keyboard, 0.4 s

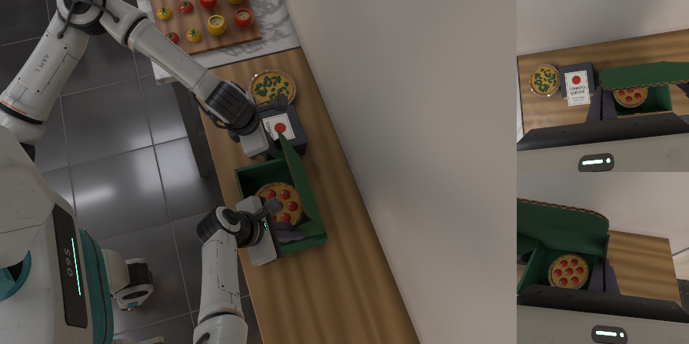R 88 973 259, 61 78 17, 27 0 -96, 2. L 33 944 455, 35 93 10, 28 0 -96, 2. Base. Camera 1962, 0 92 38, 100 0 0

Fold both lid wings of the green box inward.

R> a17 f25 s4 i5 e1 l15 x2 L> a25 f27 s8 i4 q1 l16 x2
